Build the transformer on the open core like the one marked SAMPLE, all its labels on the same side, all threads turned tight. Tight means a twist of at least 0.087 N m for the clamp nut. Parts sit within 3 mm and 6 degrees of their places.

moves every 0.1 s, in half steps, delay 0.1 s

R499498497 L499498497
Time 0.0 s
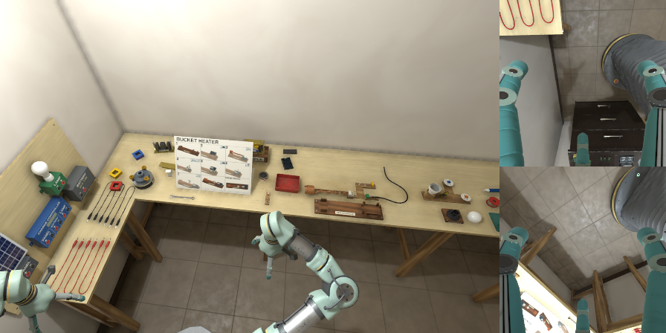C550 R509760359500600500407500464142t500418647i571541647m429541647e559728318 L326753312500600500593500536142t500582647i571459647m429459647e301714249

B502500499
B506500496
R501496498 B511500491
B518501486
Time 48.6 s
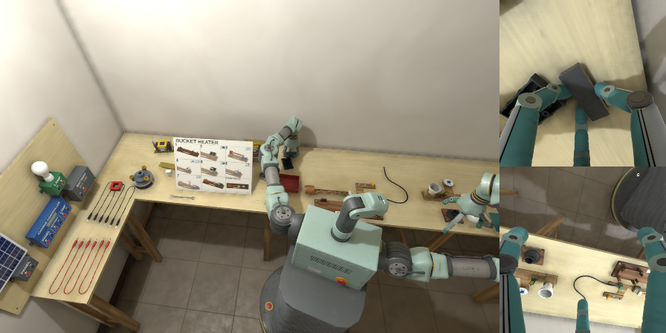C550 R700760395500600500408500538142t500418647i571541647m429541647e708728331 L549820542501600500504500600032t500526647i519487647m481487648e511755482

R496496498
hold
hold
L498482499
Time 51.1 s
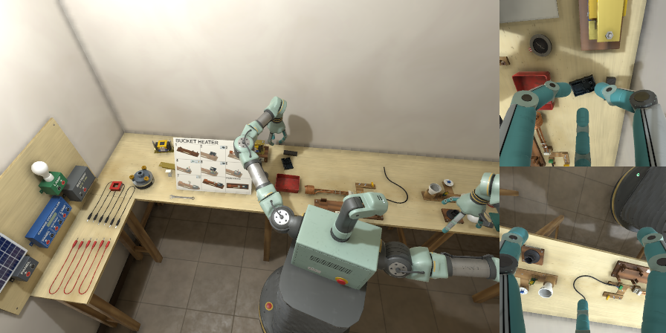C550 R700760395500600500408500538142t500418647i571541647m429541647e708728331 L524777528500600500467501595041t500529647i524486647m476486647e482731472

L562534532501538503500
L580544542500548500500i502499500
L592556548500556500500
L592572550500556500500
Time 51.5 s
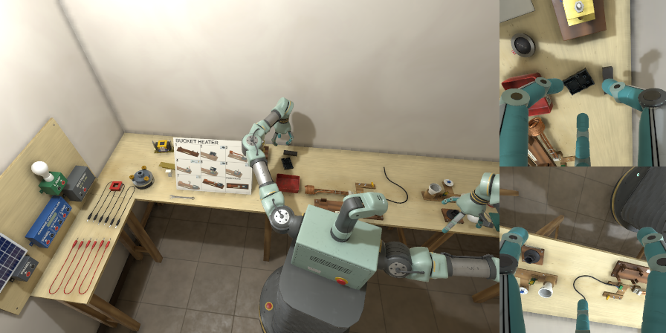C550 R700760396500600500408500538142t500418647i571541647m429541647e708728331 L534783533500600500488500599057t500537647i532482647m468482647e491732476

L584586546502552501500
L562594533502538501500
L541592521503526499500
L520578509501514498500
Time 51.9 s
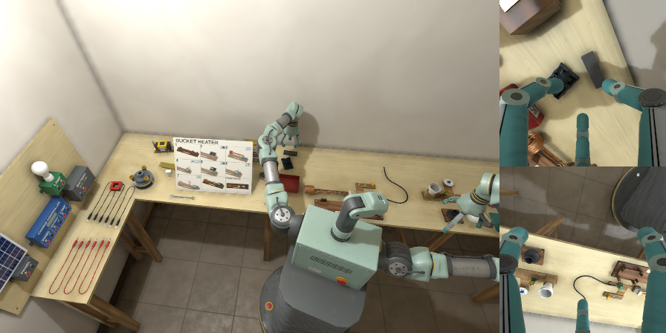C550 R700760396500600500408500538142t500418647i571541647m429541647e708728331 L547796541499600500515501599057t500537647i532482647m468481647e508738481

L507560503
L502538501
hold
hold
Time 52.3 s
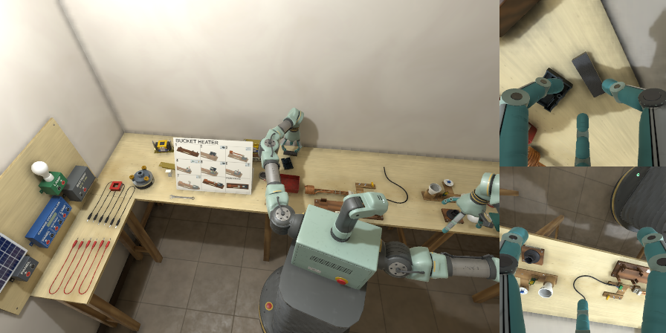C550 R700760395500600500408500538142t500418647i571541647m429541647e708728331 L549806542500600500519500598057t500537647i532482647m468481647e511745482

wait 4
L495498497
hold
hold
hold
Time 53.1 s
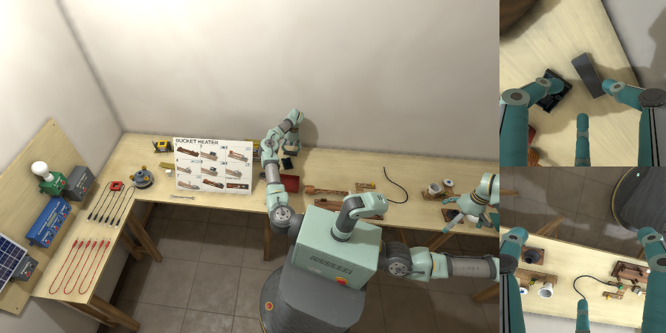C550 R700760395500600500408500538142t500418647i571541647m429541647e708728331 L549807542500600500519500598057t500537647i532482647m468481647e511746482

hold
L500508500500502500500
L501520503
L503538504
L502550505501502498500
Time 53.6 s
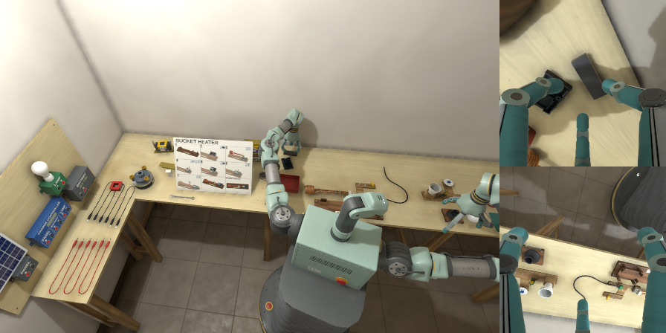C550 R700760395500600500408500538142t500418647i571541647m429541647e708728331 L549808542500600500519500598057t500537647i532482647m468481647e511746482

L501554503
L499548502
L498540499
L499530497
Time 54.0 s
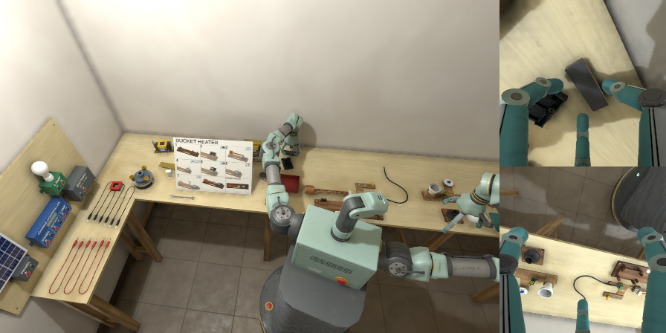C550 R700760396500600500408500538142t500418647i571541647m429541647e708728331 L549816543500600500520500598057t500537647i532482647m468481647e513751482

hold
L499508497
hold
hold
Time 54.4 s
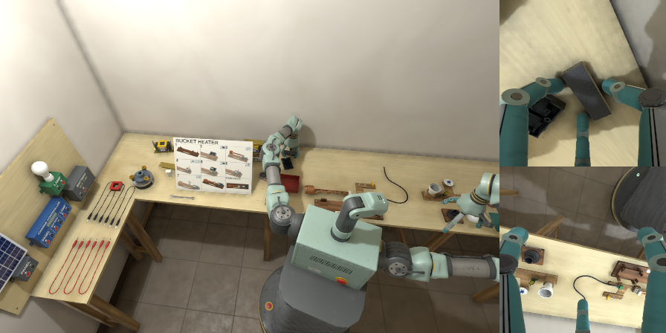C550 R700760395500600500408500538142t500418647i571541647m429541647e708728331 L549820543500600500520500598057t500537647i532482647m468481647e513754482

hold
Lt500491500i491505500m509505500
Lt500488500i490506500m510506500
hold
Lt500494500i493504500m505503500
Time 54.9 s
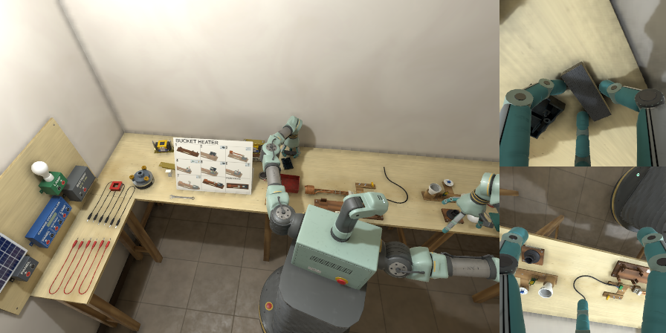C550 R700760395500600500408500538142t500418647i571541647m429541647e708728331 L549820543500600500520500598045t500530647i526485647m474485647e513754482

Lt500492499m503502500
Lt500490498i494504499m504504499
Lt500488497i494505498m506505498
Lt500488496i493506497m507507497
Lt500488495i494508496m508509496
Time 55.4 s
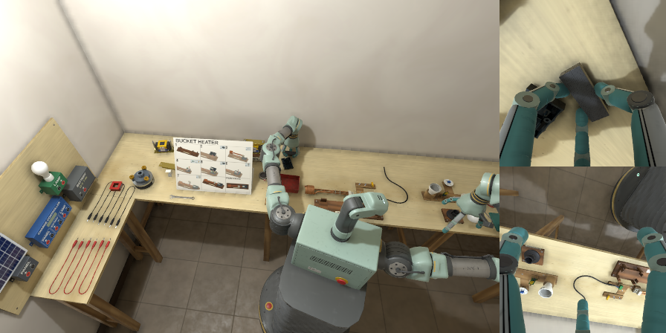C550 R700760395500600500408500538142t500418647i571541647m429541647e708728331 L549820543500600500520500598035t500525648i521486647m478485647e513754482

Lt500488494i494510495m508511496
hold
hold
hold
L497488496
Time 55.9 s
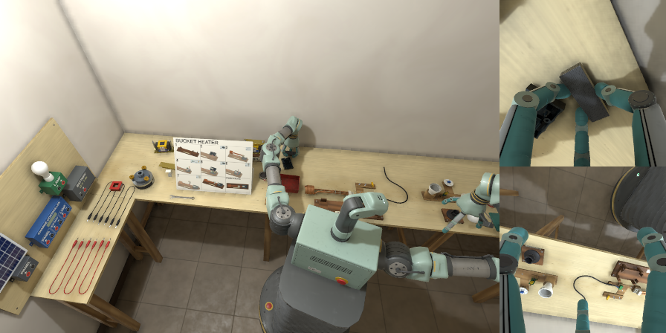C550 R700760395500600500408500538142t500418647i571541647m429541647e708728331 L549820543500600500520500598033t500526647i520487646m480486647e513754482

L497480496
L496468494
L497460492
L497460492
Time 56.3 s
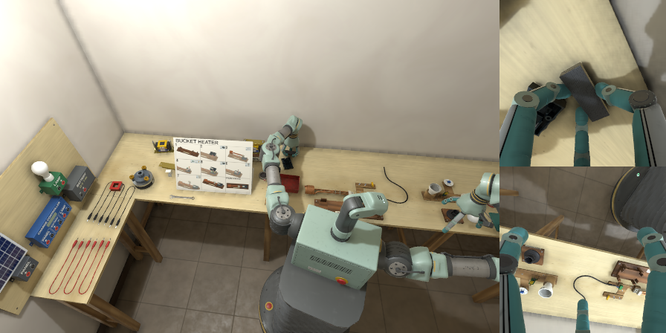C550 R700760396500600500408500538142t500418647i571541647m429541647e708728331 L549819543500600500520500598033t500526647i520487646m480487647e512753482

L499462493
L498474495
hold
hold
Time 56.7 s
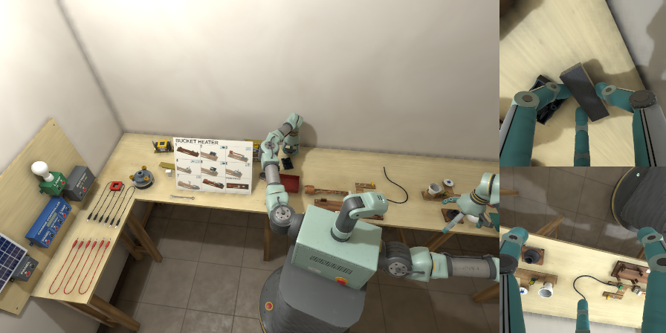C550 R700760395500600500408500538142t500418647i571541647m429541647e708728331 L549813542500600500520500598033t500526647i520487646m480487647e511750482

hold
L497478496
L497456496
L497426496
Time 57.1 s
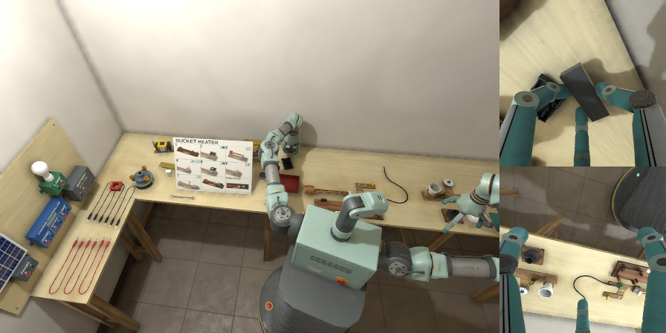C550 R700760396500600500408500538142t500418647i571541647m429541647e708728331 L549812542500600500520500598033t500526647i520487646m480487647e511749482

L495404496502498501500
L478384485502488501500e484444492
L456374472500474500500
L420382454500454500500
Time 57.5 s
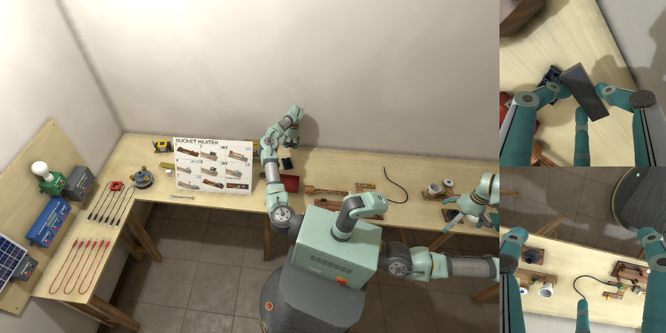C550 R700760396500600500408500538142t500418647i571541647m429541647e708728331 L548797541500600501517499598033t500526647i520487646m480487647e510742482

L398400441500440500500
L391422435500436500500
L400438440498442499500
L421450452498452499500
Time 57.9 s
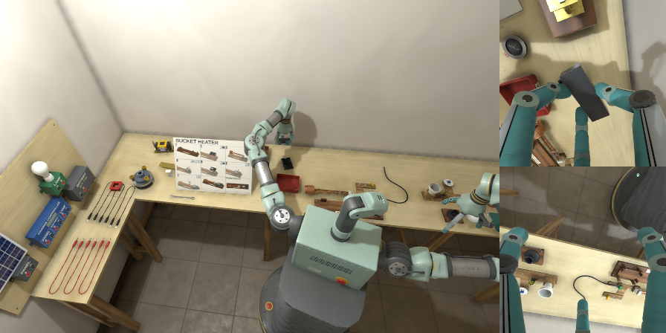C550 R700760395500600500408500538142t500418647i571541647m429541647e708728331 L533782533500600501487499599033t500526647i520487646m480487647e494734477

L440462463498464499500
L465476477500478500500
L480486486499488502500
hold
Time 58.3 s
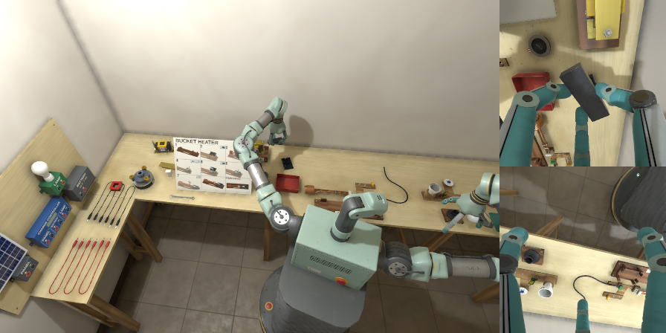C550 R700760396500600500408500538142t500418647i571541647m429541647e708728331 L524777527500600501468500595033t500526647i520487646m480487647e482731472

hold
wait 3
L501496498
hold
hold
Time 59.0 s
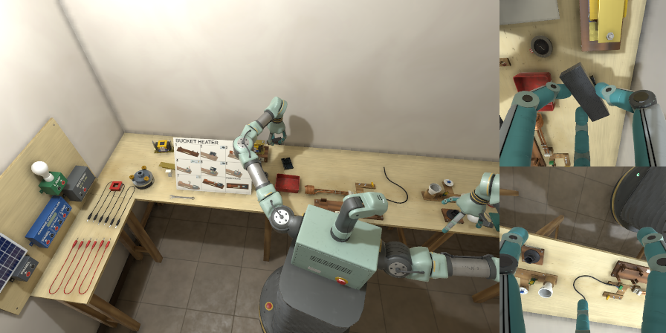C550 R700760396500600500408500538142t500418647i571541647m429541647e708728331 L523776527499600500467500594033t500526647i520487646m480487647e482731472

hold
hold
B499502500
B497506498
B495513497
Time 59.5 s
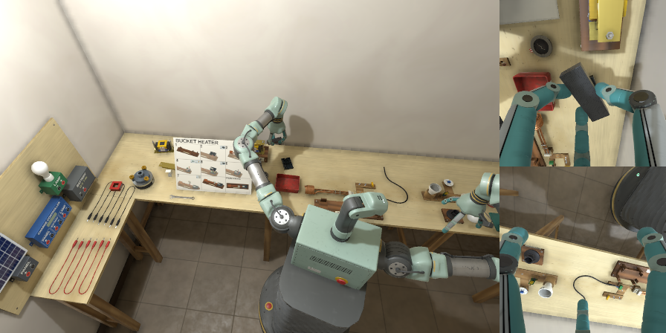C550 R700760396500600500408500538142t500418647i571541647m429541647e708728331 L523776527499600500467500594033t500526647i520487646m480487647e482731472

B492520495
L492498498501500498500 B489527493
B485534491
B483541490
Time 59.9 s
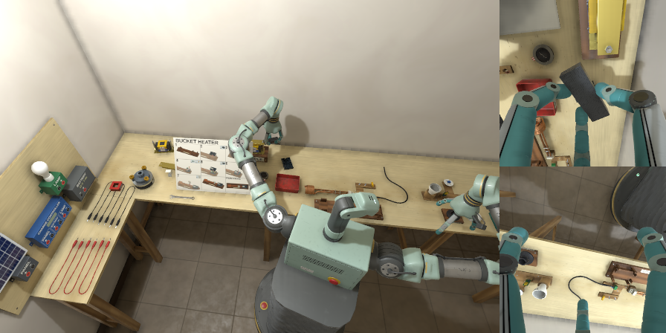C550 R691760393500600500408500540142t500418647i571541647m429541647e700728329 L517776528499600500468500595033t500526647i520487646m480487647e476731473

B481547488
B479552486
B476557485
B475561485
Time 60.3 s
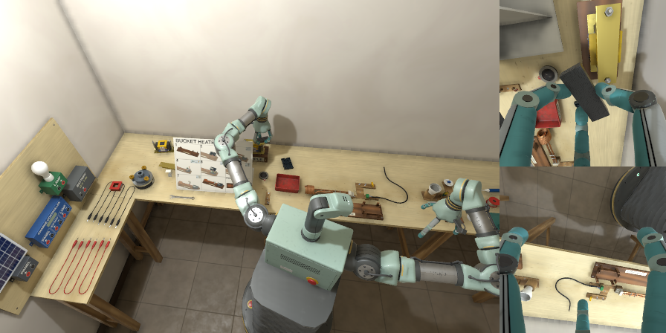C550 R672760389500600500410500543142t500418647i571541647m429541647e679728325 L502776530500600500472500596033t500526647i520487646m480487647e460731476

B473565484
B472569482
B471571481
B471573481
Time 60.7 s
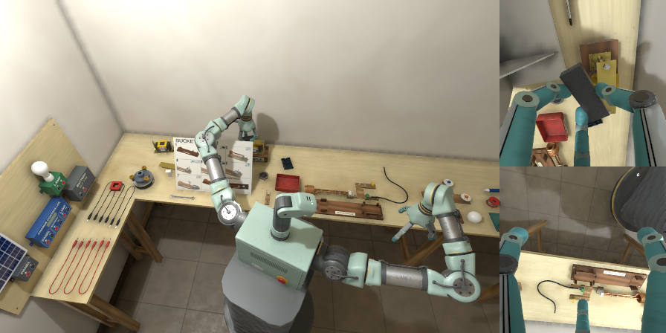C550 R645760385500600500412500547142t500418647i571541647m429541647e650728320 L482776533500600500476500597033t500526647i520487646m480487647e438731481

B470574482
B470574482
B470573481
B471572481
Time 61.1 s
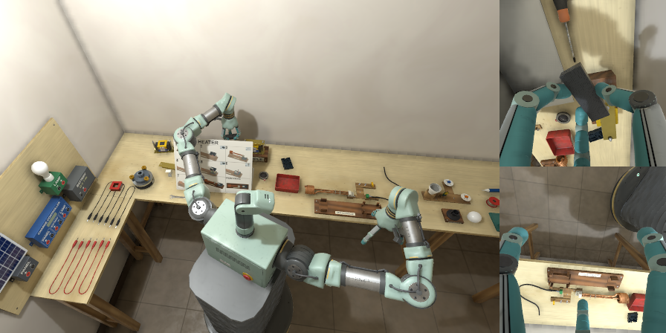C550 R614760381500600500414500551142t500418647i571541647m429541647e617728317 L459776538500600500481500598033t500526647i520487646m480487647e413731488

B472571482
B473568483
B474564484
B475560484
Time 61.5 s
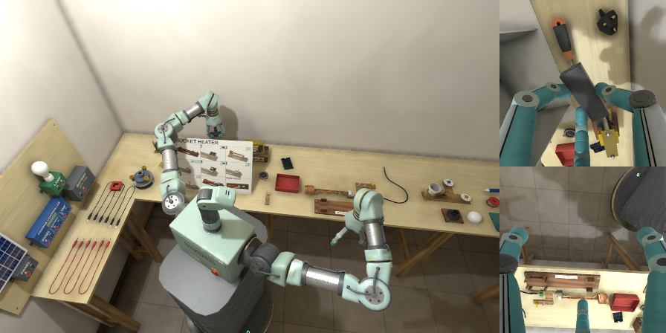C550 R585760380500600500417500556142t500418647i571541647m429541647e584728315 L438777543500600500486500599033t500526647i520487646m480487647e389731496

B477556486
B479551487
B481545489
B484538490
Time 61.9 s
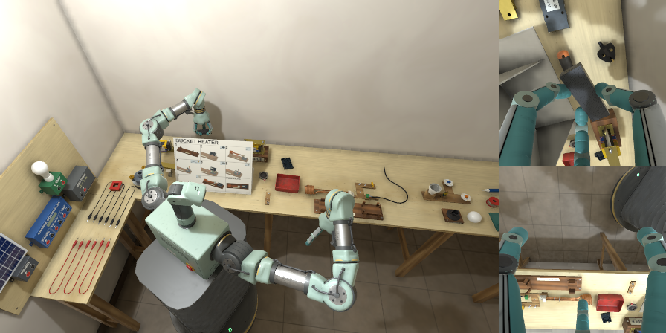C550 R562759379500600500419500559142t500418647i571541647m429541647e558728315 L422776548500600500490500599033t500526647i520487646m480487647e371731503

B487532491
B490525493
B492518495
B495511497
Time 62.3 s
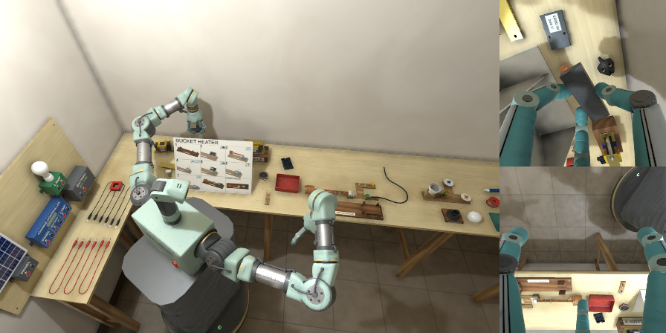C550 R549759379500600500420500561142t500418647i571541647m429541647e542728315 L413777552500600500492500600033t500526647i520487646m480487647e360731508

hold
hold
hold
L483500499
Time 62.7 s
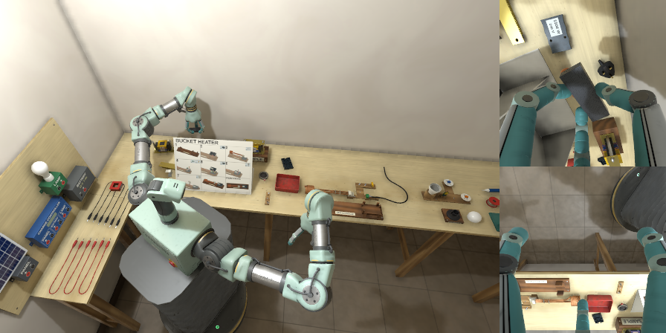C550 R548760379500600500421500561142t500418647i571541647m429541647e539728315 L412776552500600500492500600033t500526647i520487646m480487647e357731509

L461504499
L430512503501500498500
L410518504
L385526505
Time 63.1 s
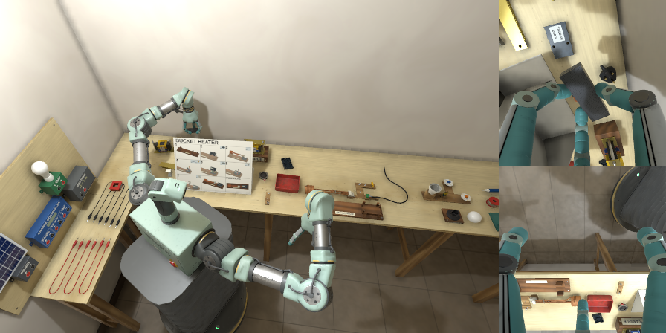C550 R548760379500600500421500561142t500418647i571541647m429541647e539728315 L406778552500600501492499600033t500526647i520487646m480487647e353732508

L367530506501500498500
L351534507
L341536509501500498500
L339538508501500498500
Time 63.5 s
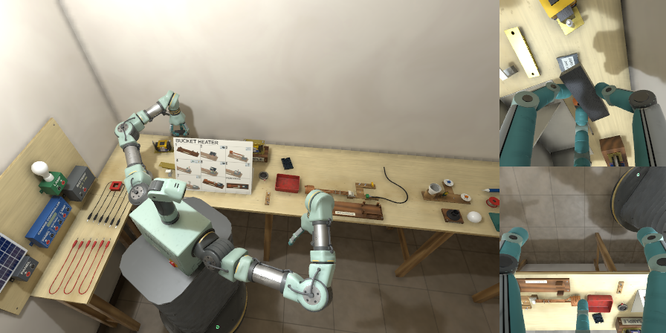C550 R548760379500600500421500561142t500418647i571541647m429541647e539728315 L385783554501600501492499600033t500526647i520487646m480487647e338736504

L345538509
L364540507503500499500
L387542504
L422544501
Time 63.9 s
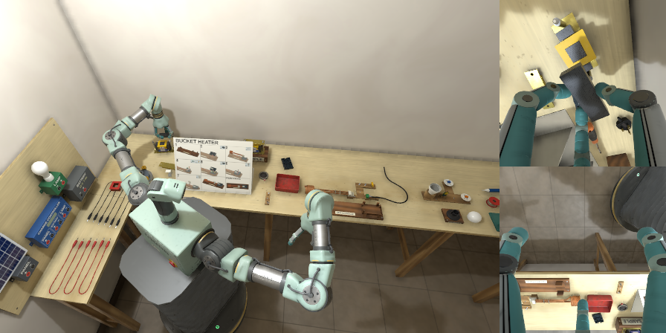C550 R548760379500600500421500561142t500418647i571541647m429541647e539728315 L361790555502600501492499600033t500526647i520487646m480487647e323742497

L452542499
L477530498
hold
L496502498
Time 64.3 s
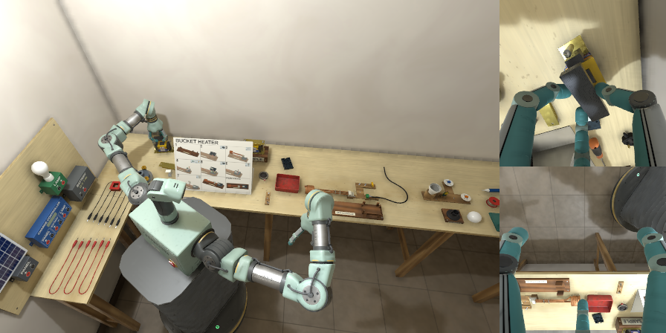C550 R548760379500600500421500561142t500418647i571541647m429541647e539728315 L353797556502600502492498600033t500526647i520487646m480487647e318745493

hold
hold
L498502499
L496510498
L496518498
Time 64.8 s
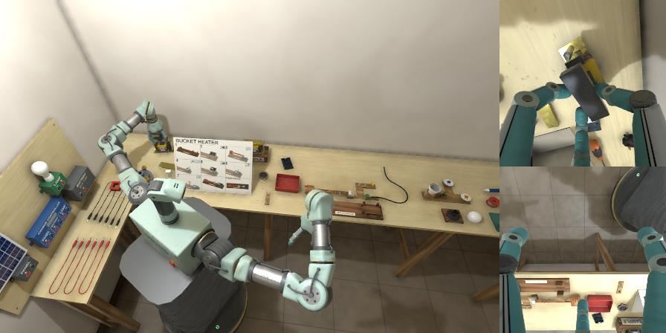C550 R548760379500600500421500561142t500418647i571541647m429541647e539728315 L353798556502600502492498600033t500526647i520487646m480487647e318746493

L496522498
L499524497
L501524498
L501520498
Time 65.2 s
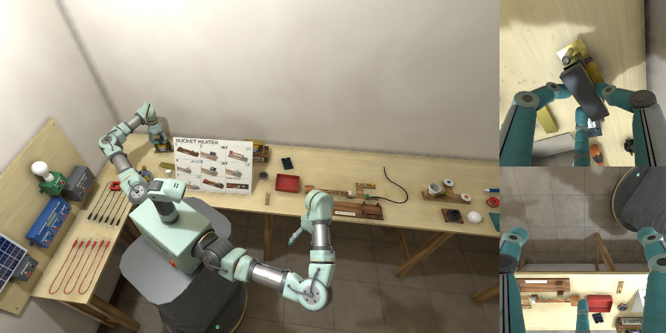C550 R548760379500600500421500561142t500418647i571541647m429541647e539728315 L352802556502600502492498600033t500526647i520487646m480487647e317747493

L501516498
L499510497
L499506497
hold
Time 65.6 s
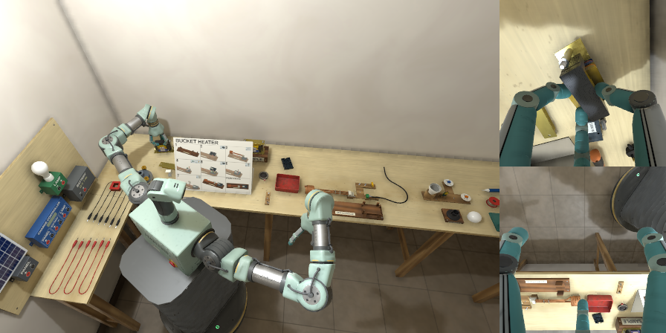C550 R548760379500600500421500561142t500418647i571541647m429541647e539728315 L353805556502600502492498600033t500526647i520487646m480487647e317748493

hold
hold
Lt500518500i510494500m490494500
Lt500517500i509495499m491495499
Lt500517499i508495498m492495498
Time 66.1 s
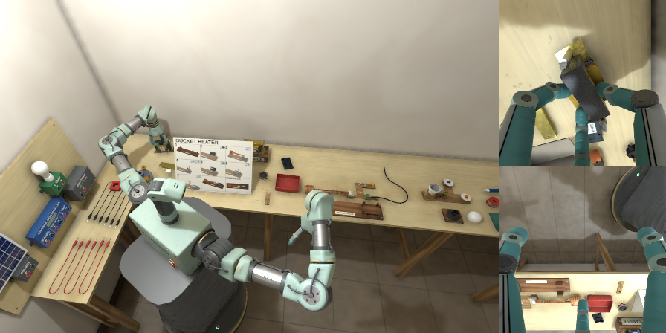C550 R548760379500600500421500561142t500418647i571541647m429541647e539728315 L352805556502600502492498600040t500532647i523486645m478486646e317748493

L499498497t500518499i510494500m490494500
Lt500508500i506497502m494497501
Lt500503500i504499502m496499501
Lt500497500
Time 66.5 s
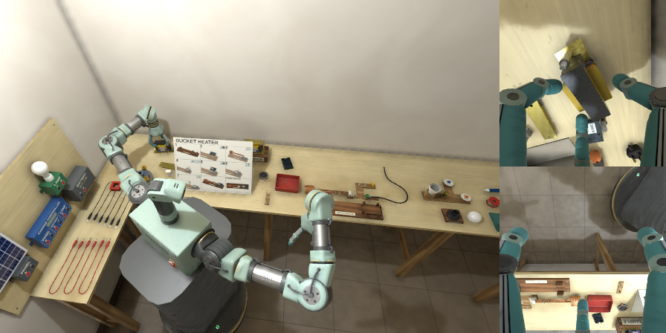C550 R548760379500600500421500561142t500418647i571541647m429541647e539728315 L352806556502600502492498600069t500551646i533480646m468480646e317748493

Lt500497500
hold
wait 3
Re501498503 Le503514504
hold
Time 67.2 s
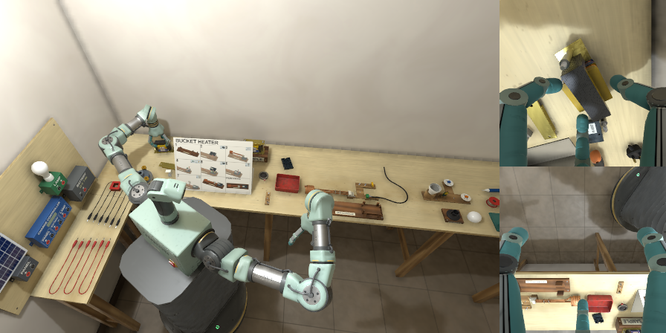C550 R548760379500600500421500561142t500418647i571541647m429541647e539728315 L352806556502600502492498600066t500547646i533481646m467481646e317748493

Re501498503 Le503524504
hold
Re501500503 Le505524504
L501498498
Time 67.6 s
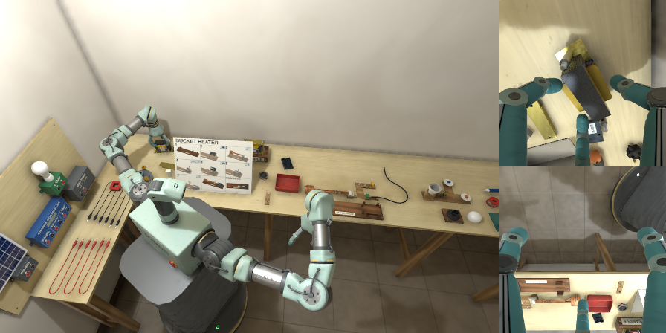C550 R548760379500600500421500561142t500418647i571541647m429541647e539728315 L352806556502600502492498600066t500547646i533481646m467481646e317751493

Re501500503 Le506526505
hold
Re501498503 Le507528503
hold
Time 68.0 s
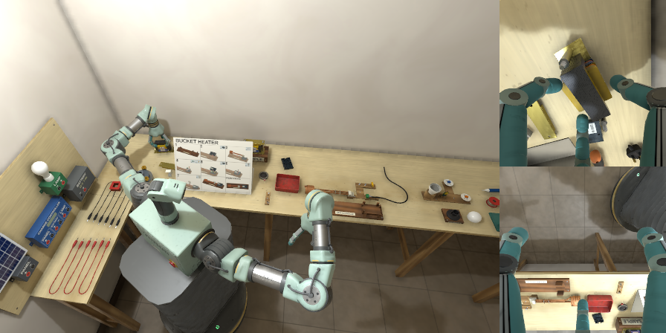C550 R548760379500600500421500561142t500418647i571541647m429541647e539728315 L353806556502600502492498600066t500547646i533481646m467481646e318754493

Le508532502
hold
Le511532505
Le511528505
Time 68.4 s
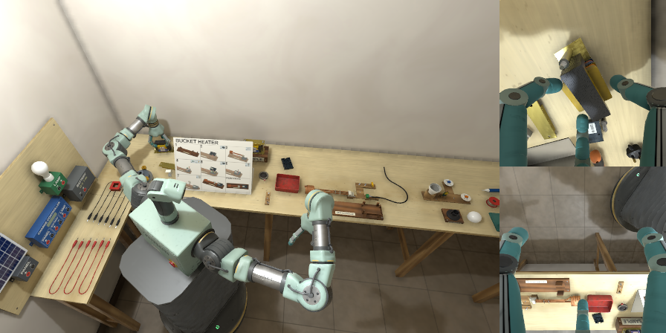C550 R548760379500600500421500561142t500418647i571541647m429541647e539728315 L353806556502600502492498600066t500547646i533481646m467481646e318758494

Le514536507
Le514536504
Le515536505
Le515534505
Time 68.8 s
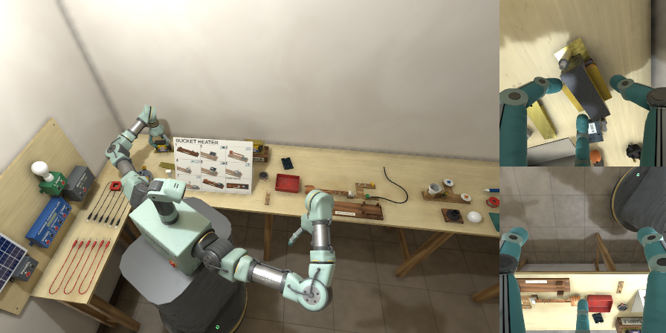C550 R548760379500600500421500561142t500418647i571541647m429541647e539728315 L353806556502600502492498600066t500547646i533481646m467481646e320763494

L499488497
L499472497
L499450493500506500500
L501428485500520500500
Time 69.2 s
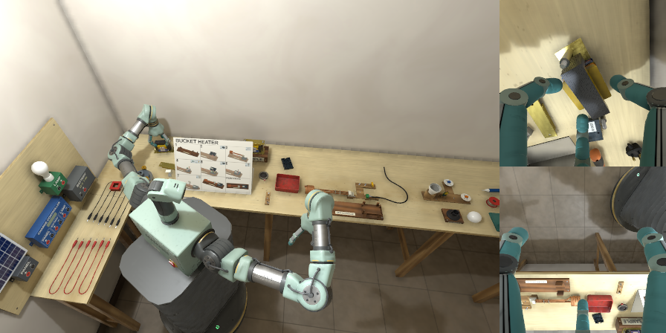C550 R548760379500600500421500561142t500418647i571541647m429541647e539728315 L353804556502600502493498600066t500547646i533481646m467481646e321766495

L502424468500542500500
L505436452500568500500
L506458436500590500500
L508478426500606500500
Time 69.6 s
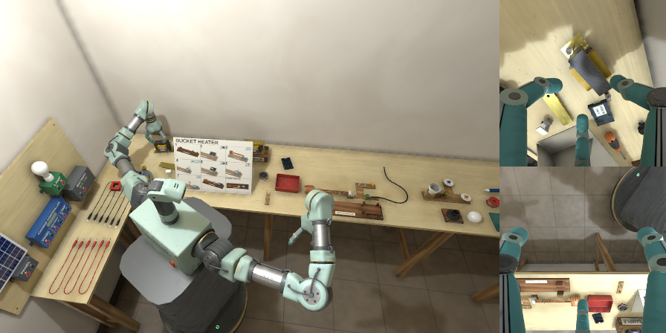C550 R548760379500600500421500561142t500418647i571541647m429541647e539728315 L353793551502600502516498599066t500547646i533481646m467481646e319760494

L508490422500614500500
L509496420500616500500
L509498420499616502500
L510498418499616502500
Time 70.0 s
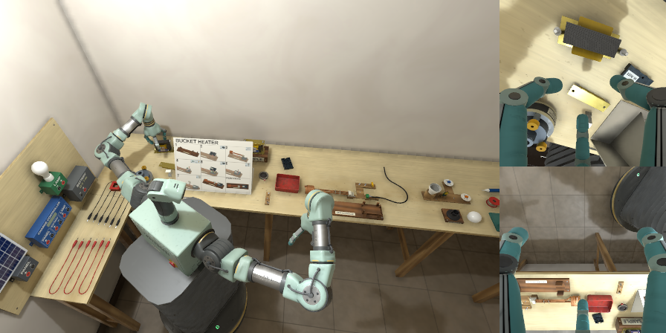C550 R548760379500600500421500561142t500418647i571541647m429541647e539728315 L355791540502600500570498571066t500547646i533481646m467481646e312755488

L510498418499616502500
L510498418500616500500
L509498420500616500500
L509498420500618500500
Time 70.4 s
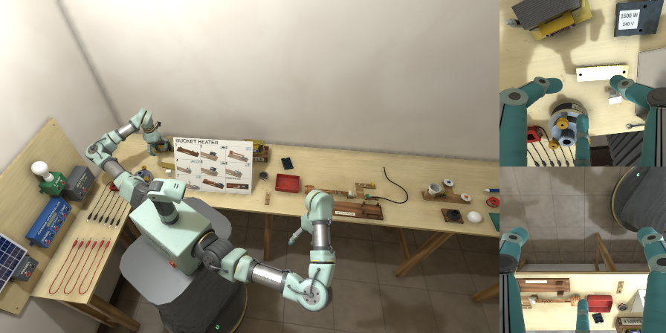C550 R548760379500600500421500561142t500418647i571541647m429541647e539728315 L356791527501600500599499515066t500547646i533481646m467481646e306749482

L509498420500618500500
L509498420500616500500
L508498422500616500500
L508498422500616500500
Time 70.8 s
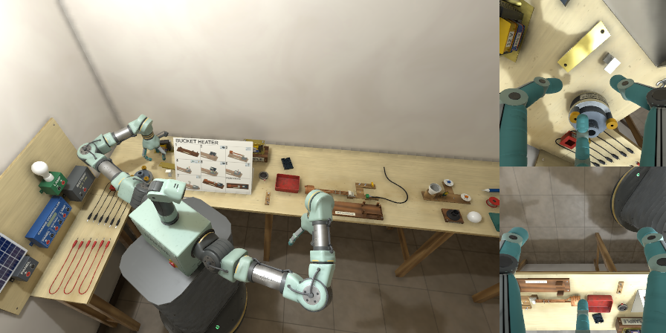C550 R548760379500600500421500561142t500418647i571541647m429541647e539728315 L358791515500600500588500453066t500547646i533481646m467481646e301743476

L508498426500616500500
L510498432500616500500
L512498446501616498500
L515498463501618498500
